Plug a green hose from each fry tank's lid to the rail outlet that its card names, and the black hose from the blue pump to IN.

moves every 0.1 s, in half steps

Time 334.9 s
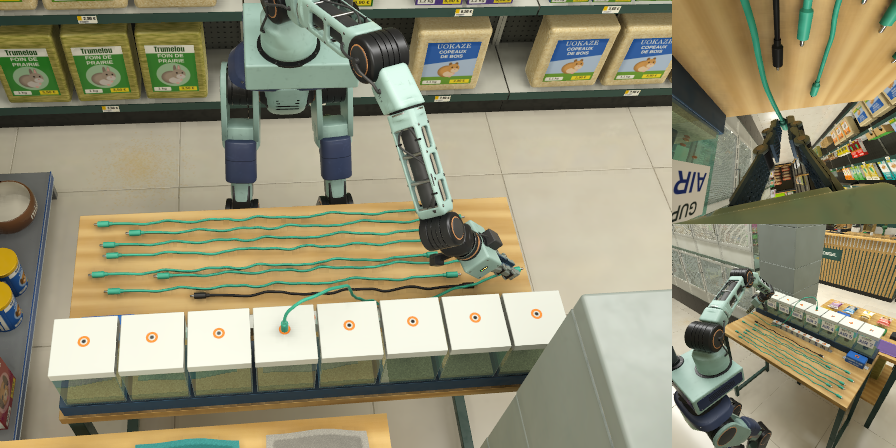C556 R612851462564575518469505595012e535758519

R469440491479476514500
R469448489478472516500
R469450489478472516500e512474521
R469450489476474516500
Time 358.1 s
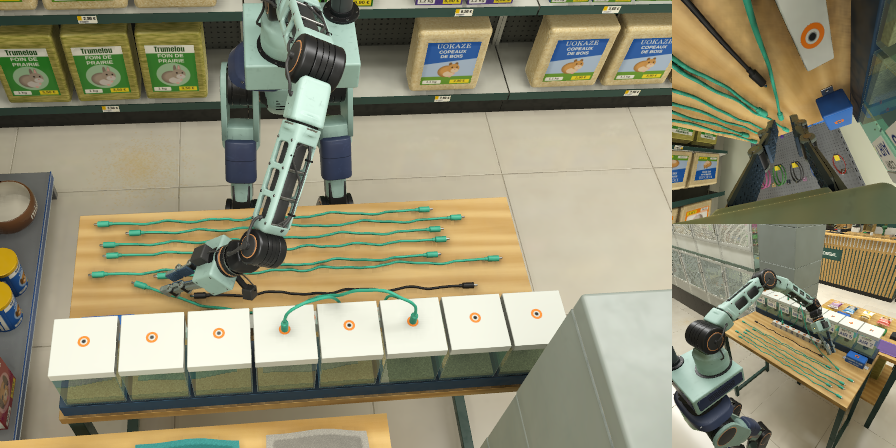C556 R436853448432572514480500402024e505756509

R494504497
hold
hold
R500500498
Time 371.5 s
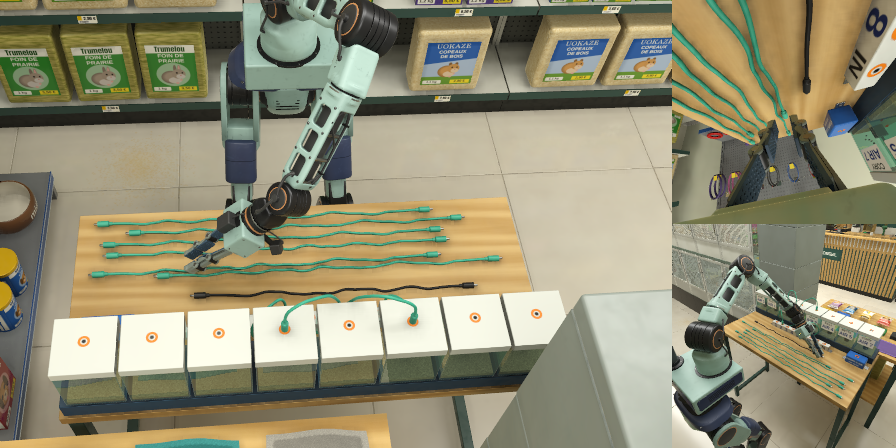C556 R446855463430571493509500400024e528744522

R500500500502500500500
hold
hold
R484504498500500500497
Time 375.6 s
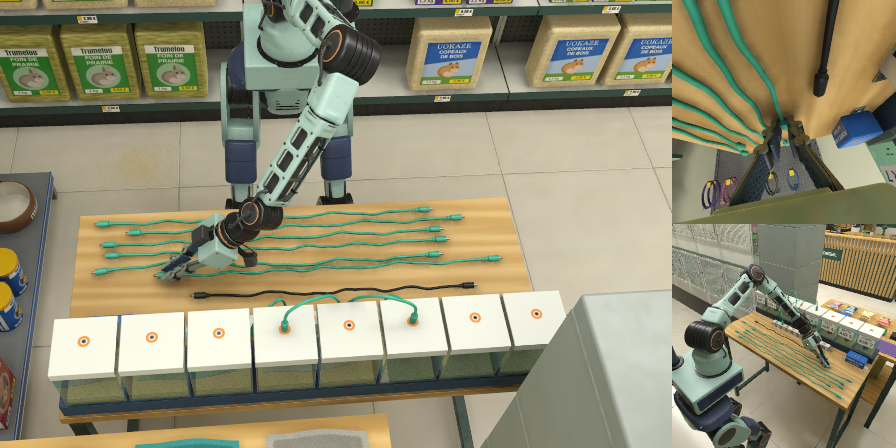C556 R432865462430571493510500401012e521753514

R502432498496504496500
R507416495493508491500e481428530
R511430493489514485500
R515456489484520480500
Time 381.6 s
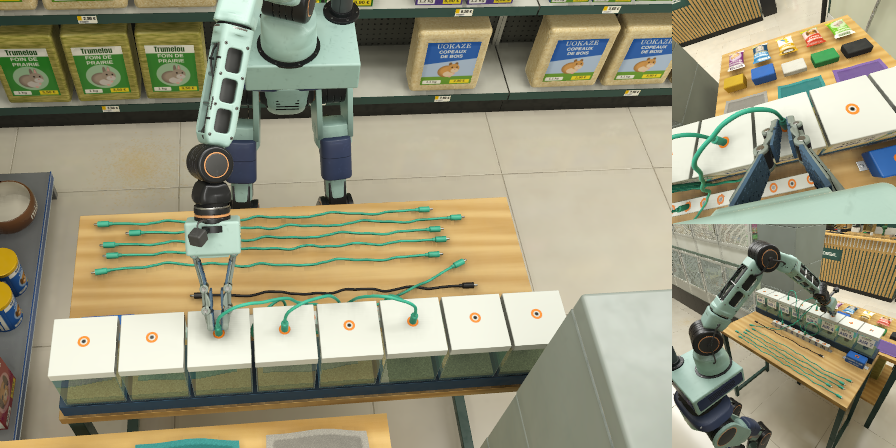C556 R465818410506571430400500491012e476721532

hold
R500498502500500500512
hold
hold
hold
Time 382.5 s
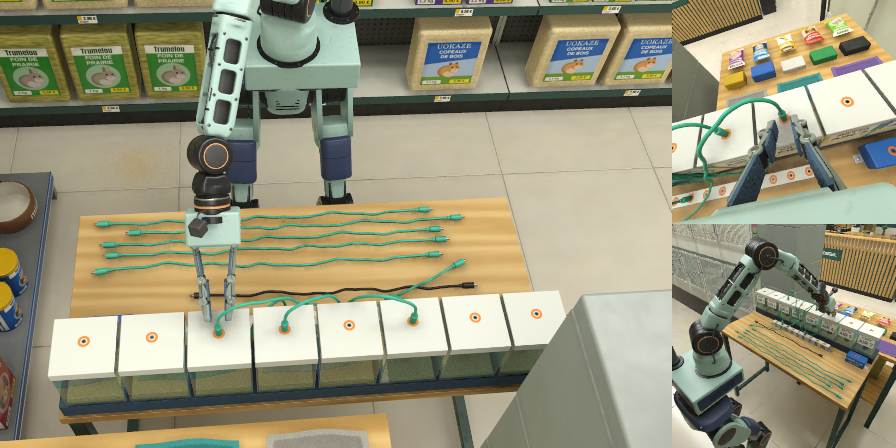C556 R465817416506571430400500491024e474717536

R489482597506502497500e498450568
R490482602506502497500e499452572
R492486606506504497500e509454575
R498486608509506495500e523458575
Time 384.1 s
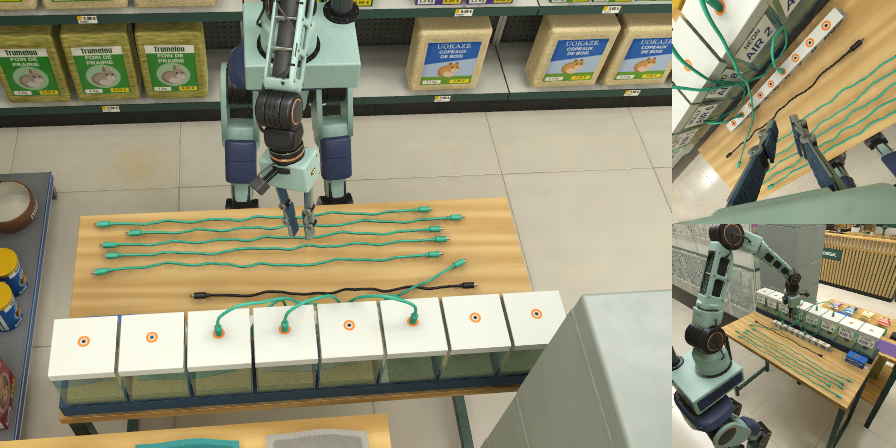C556 R501820463516596478410523536024e500706551

R577518519528518485500
R577518517530518485500
R579522516530518483500
R579524516528518483500
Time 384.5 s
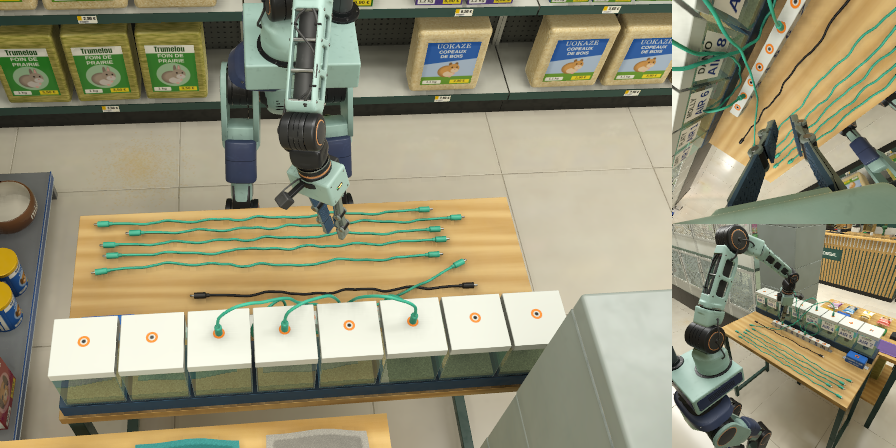C556 R520825467527596498420523555024e504712543

R579528512528518485500
R584532508528518485500
R584538504528518483500
R582542502528518483500
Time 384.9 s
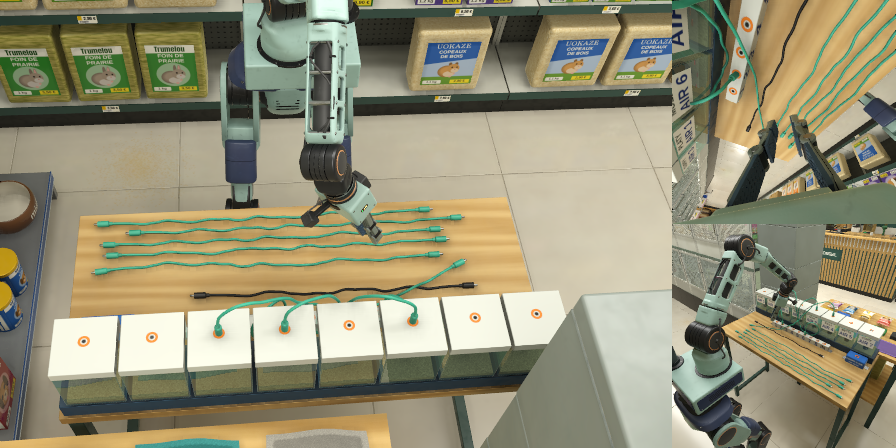C556 R538832469539591514431519570024e508720533

R587548498528518483500
R591552495528518485500
R587554492526518484500
R589556492526518484500
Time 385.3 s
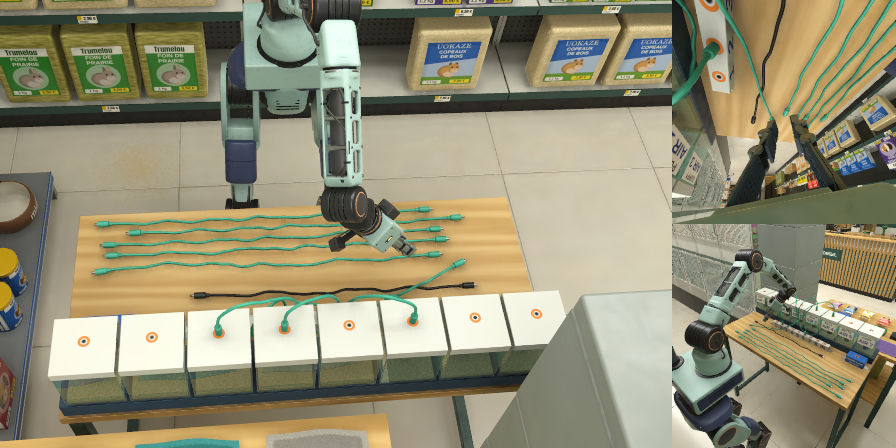C556 R557843468551582526443510581024e513735521

R581552492523518486500
R567542492521514488500
R549530495513510489500
R527518494507508495500
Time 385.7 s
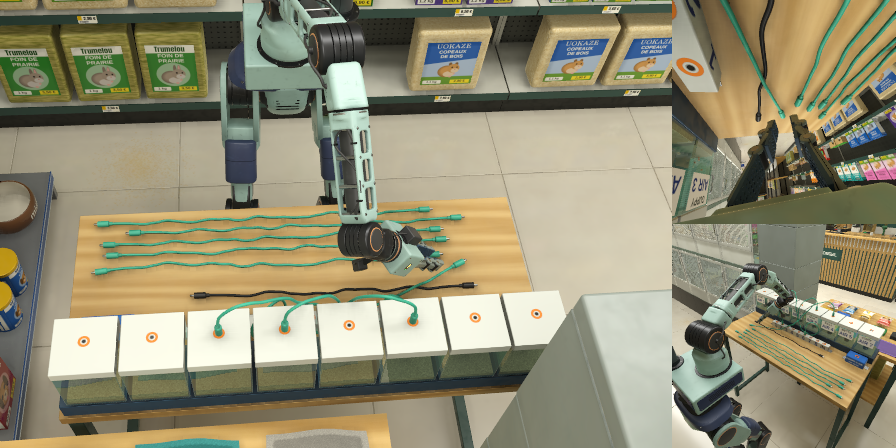C556 R572852466561572533451501587024e515751513

R514508497502504496500
R506502499500502498500
R502502500
hold
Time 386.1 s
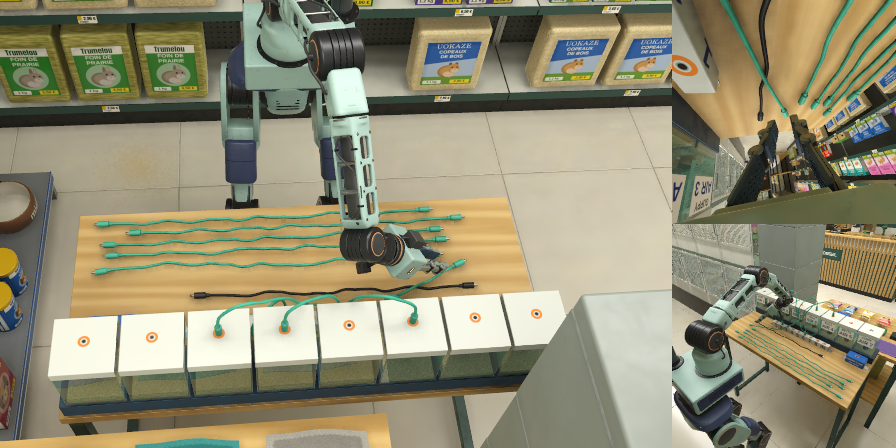C556 R574854466563571533454500589024e515752513

R500500500500500500500
hold
hold
R511510507
R527520515
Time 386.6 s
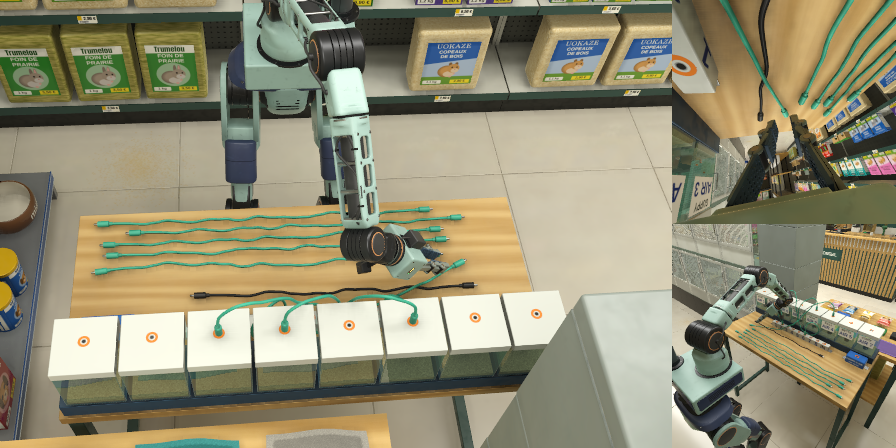C556 R575854467563571533454500589024e516753513

R542530522e530514505
R550536527
R546540526500498500500
R534538519
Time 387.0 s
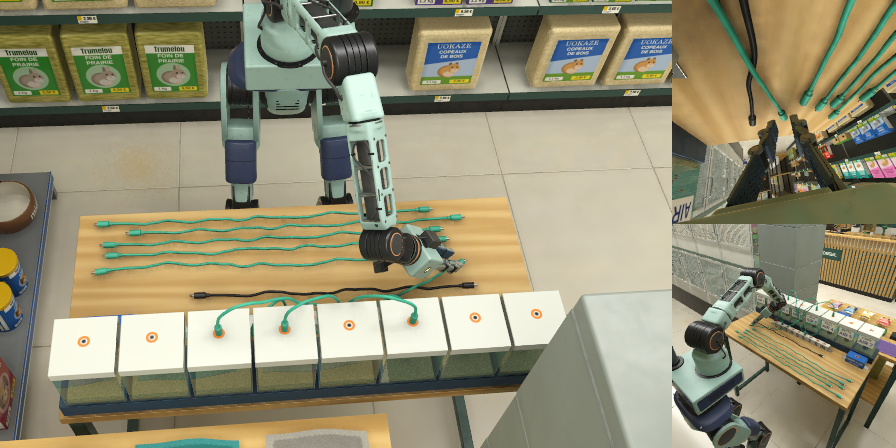C556 R585862472562571534453500588024e522756513

R519532510
R508524505
R500512500
R500506500
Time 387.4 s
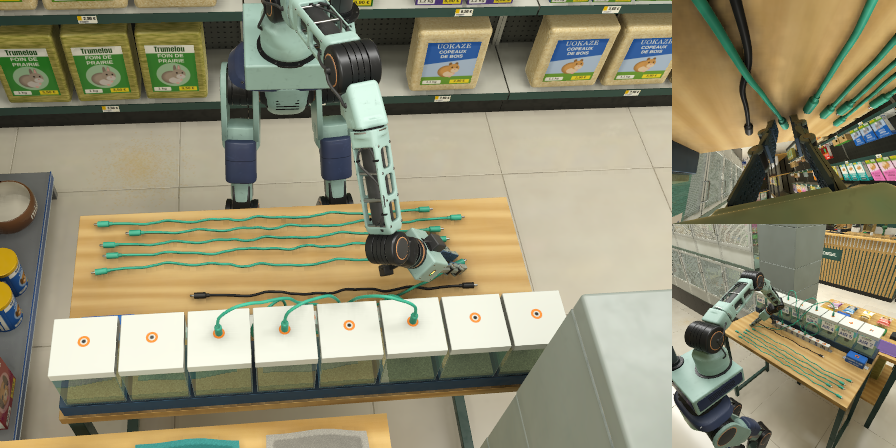C556 R587866473563570534453500588024e523760513

hold
R500506500500500500490
R500506500500500500490
R500506500500502502490
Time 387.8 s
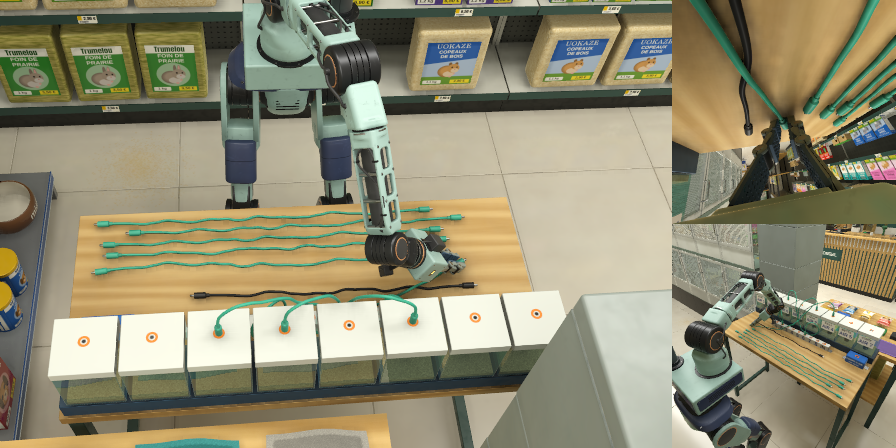C556 R587867473563570534453500588014e523760513

R500504500500502502486
hold
hold
hold
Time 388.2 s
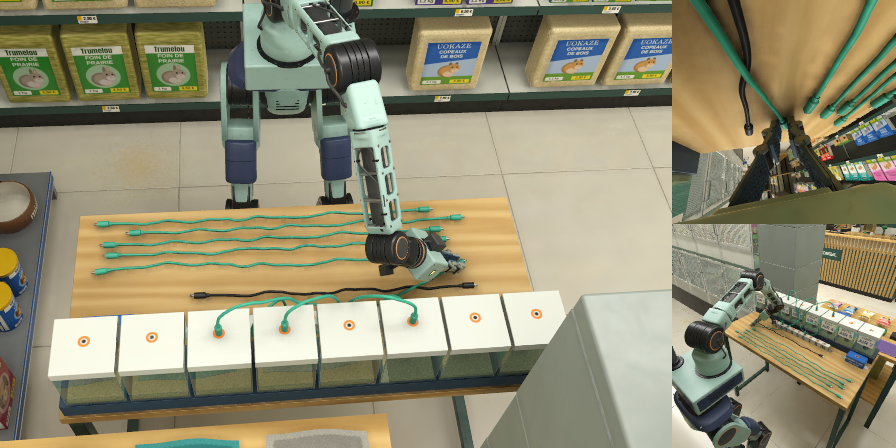C556 R587867473563570533453500588013e523759513

R498504500
hold
hold
R498484500
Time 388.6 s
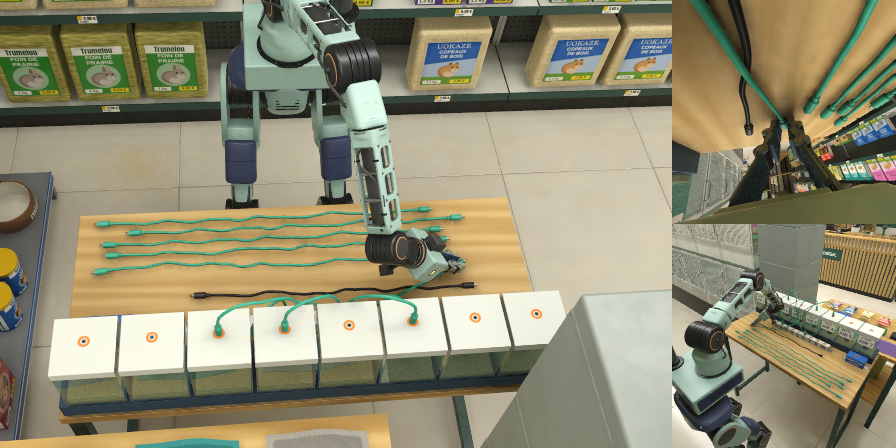C556 R587866473563571533453500588012e523759513

R498458500500498502500
R492428495494494503500
R483416492487488507500
R473422487481482510500
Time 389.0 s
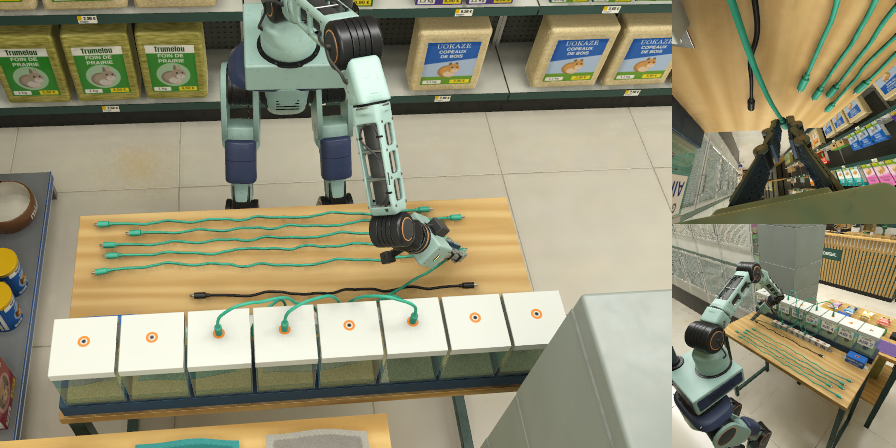C556 R585851472558575531448504585012e523749517

R469438485477476514500
R467444483475474514500
R465446483472476515500
R465444483472476515500
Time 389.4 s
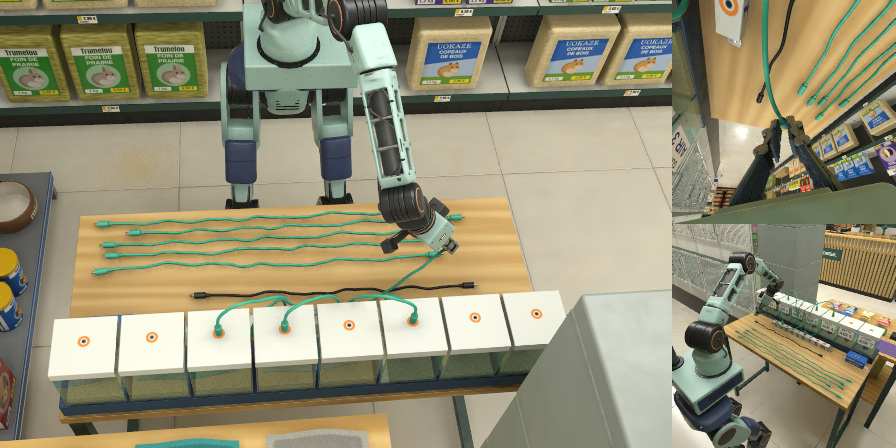C556 R577839468544586525433514573012e524738524

R465446483474476516500
R467446483475476514500
R466446481473476513500
R463446482472474515500
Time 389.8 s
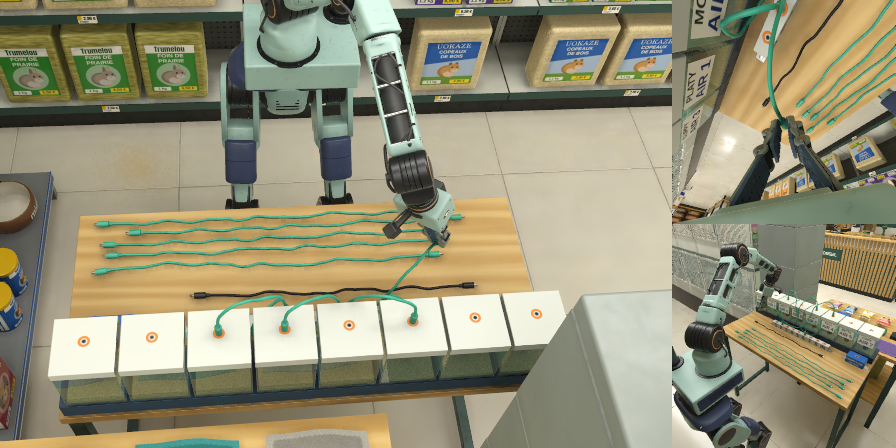C556 R570827465531594513419519556012e524728532

R458448478472474515500
R452454477474476516500
R442460474474478516500
R431464469472476515500
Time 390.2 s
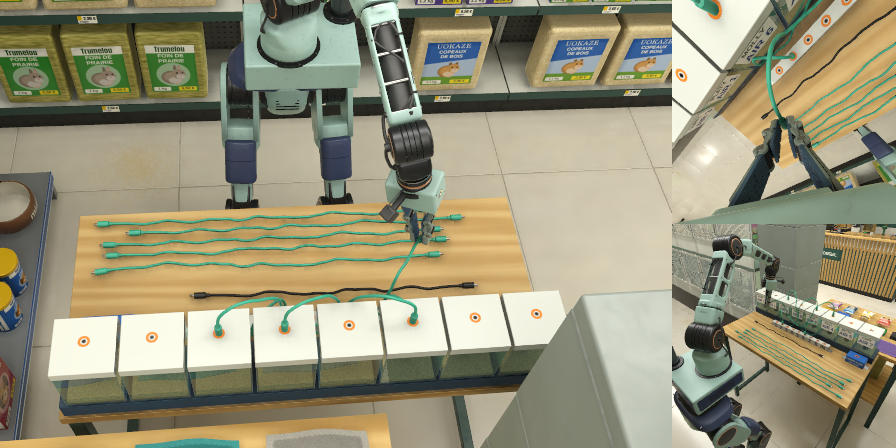C556 R558817459519598498409518536012e522720539

R423470467472476515500e485468529
R413478462475476514500e482472524
R405482459475476514500
R397486458474478516500
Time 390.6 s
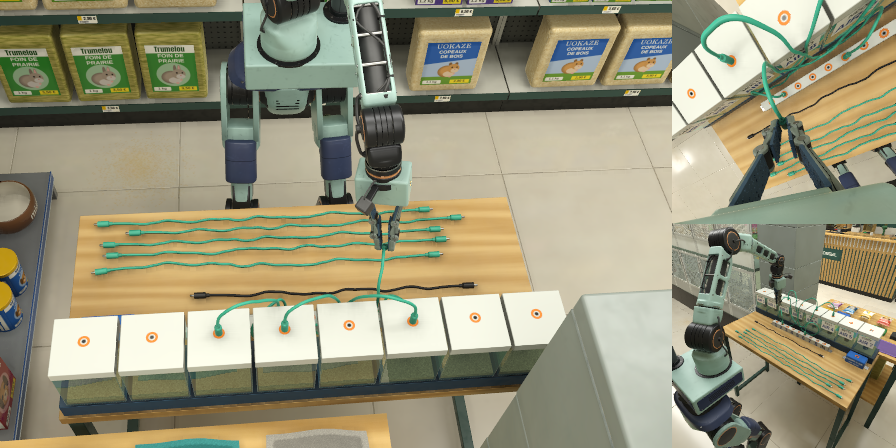C556 R539812451511598482402513515012e517714544

R394488458472478515500
R397492458475478514500
R401494459475480514500
R415504462471482513500
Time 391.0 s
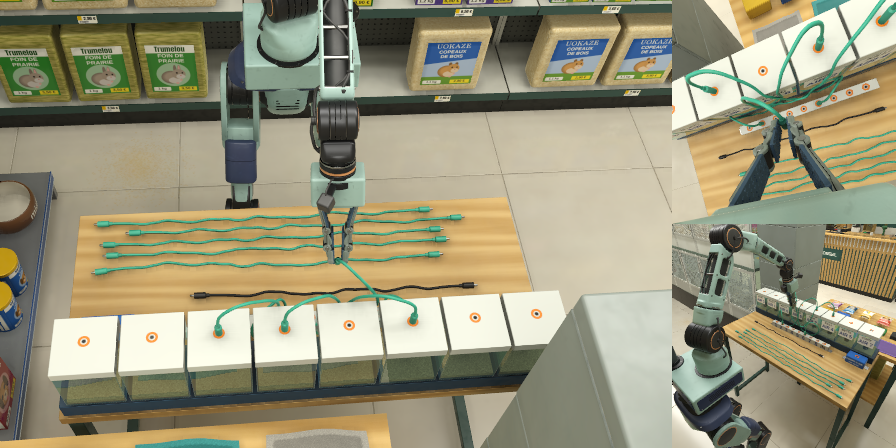C556 R517811442505593464400504497012e509710547

R442520472469484509500
R485550487465490505500
R524576498462498500500
R540594506466502499500
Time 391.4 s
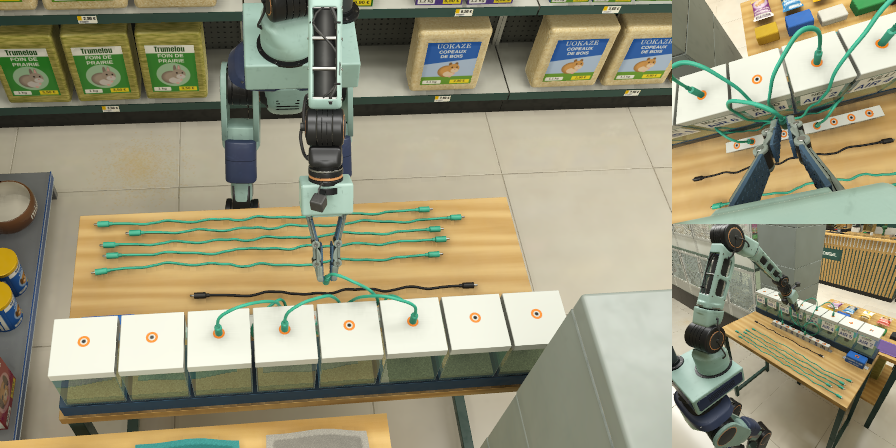C556 R515824439505581442400499490012e506709547

R535600507472502497500
R524594506480500496500
R514580505486500497500
R508554503492500497500
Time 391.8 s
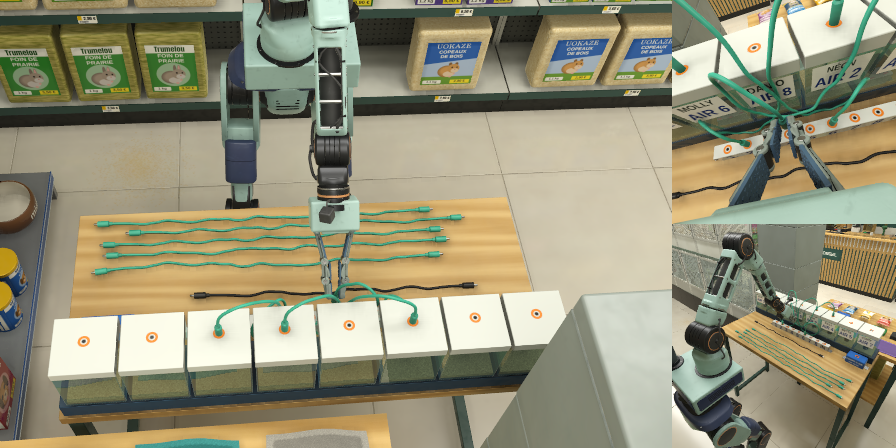C556 R519841440506573431400499491012e507717536

R504530500496500498500
R502514500
R500506500498500500500
hold
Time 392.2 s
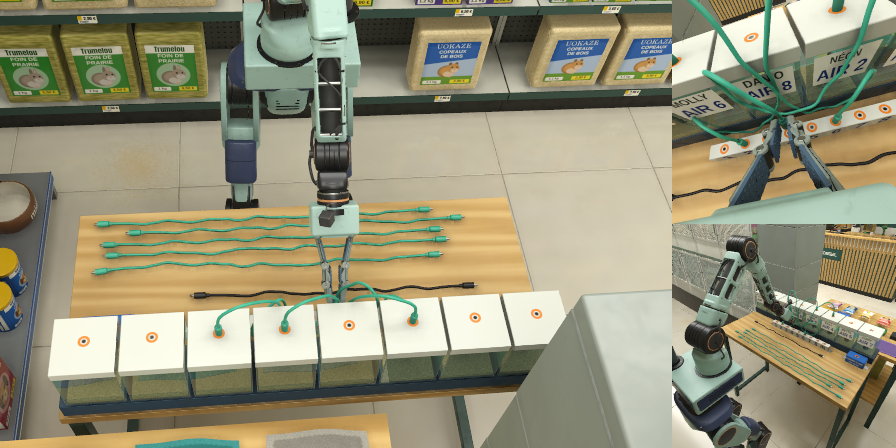C556 R520845440507571430400500491012e507720533

hold
hold
R502516498
R502532498
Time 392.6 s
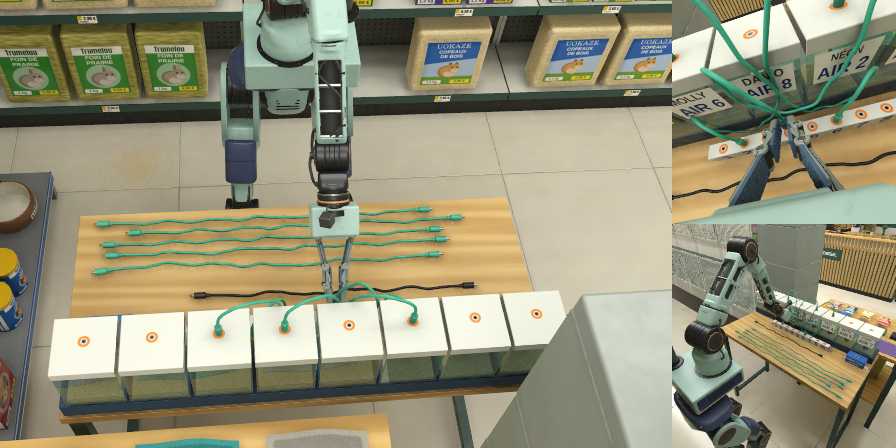C556 R520846440507571429400500491012e507721532

R502540498
R500536498
R500528500
R500520500
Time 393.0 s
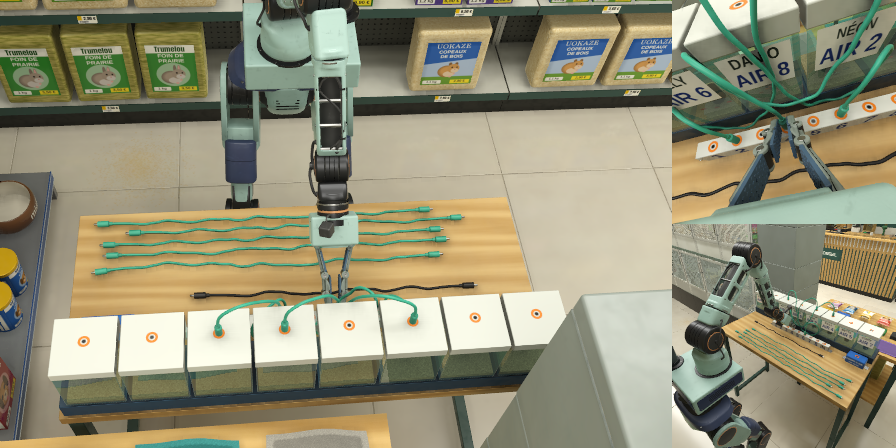C556 R520854440506570429400500491012e508726527

R500518502504500500500
R502526504506500501500
R501538506508500501500
R501548508510500501500
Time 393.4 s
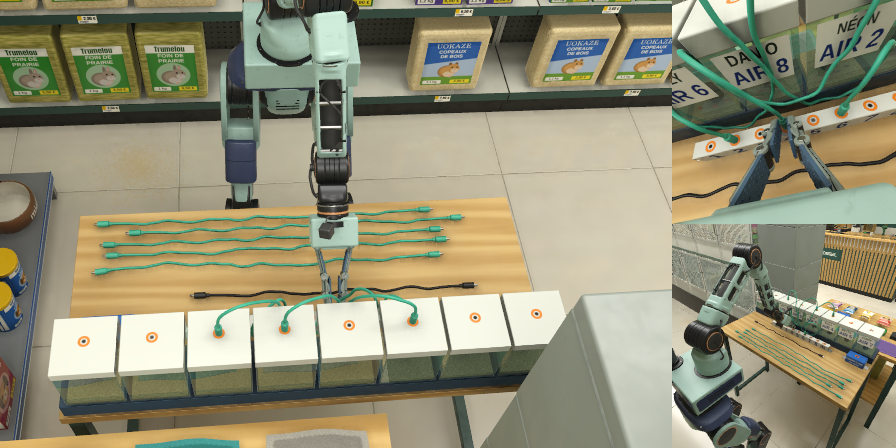C556 R520855440506570429400500491012e508727526

R499554508514500501500
R499558510
R501552510514498501500
R501548510
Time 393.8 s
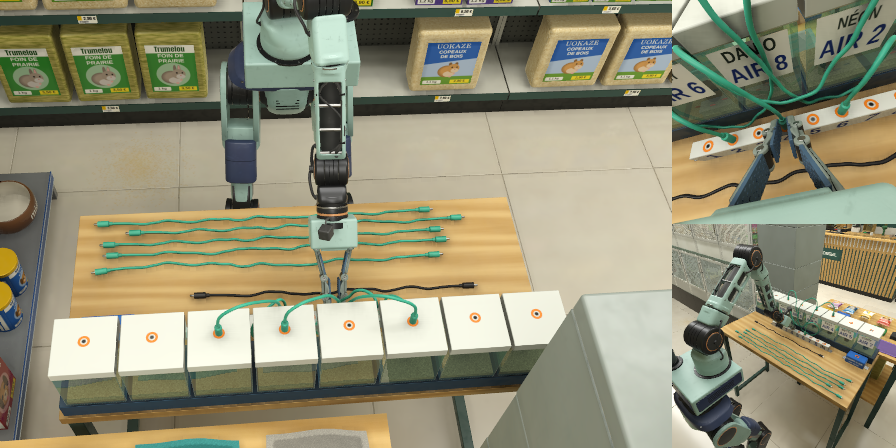C556 R520857440506570429400500491012e508729525

R501532508512500501500
R502514504508500501500
R502504502504500500500
R502496500500498500500e488496501
